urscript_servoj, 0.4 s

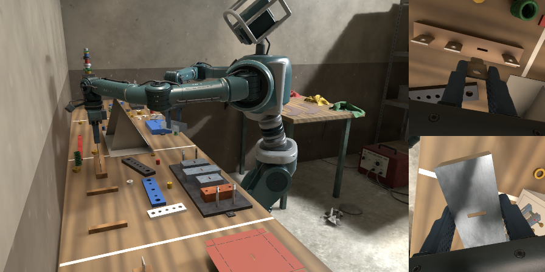R joints 89 9 -89 96 -91 91 -69, 395 40 971, 0 0 -100, 41 91 0, 53. L joints 84 33 -78 50 81 -94 52, 610 318 968, -1 0 -100, 59 -81 -1, 25. Torso joints 408. Base. Camera -74 1325 1344, 23 -92 -30, -97 -25 1
servoj([1.5505, 0.1562, -1.5615, 1.6765, -1.5930, 1.5811, -1.2018]) # right
rq_move(133) # right
servoj([1.4712, 0.5827, -1.3648, 0.8806, 1.4096, -1.6427, 0.9154]) # left
rq_move(197) # left
set_torso([0.408])
set_base([0.000, 0.000, 0.0000])

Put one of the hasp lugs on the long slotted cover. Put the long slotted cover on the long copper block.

servoj([1.5523, 0.1548, -1.5603, 1.6764, -1.5913, 1.5832, -1.1997]) # right
rq_move(156) # right
servoj([1.4700, 0.5888, -1.3633, 0.8889, 1.4107, -1.6427, 0.9178]) # left
rq_move(254) # left
set_base([-0.002, 0.014, 0.1172])
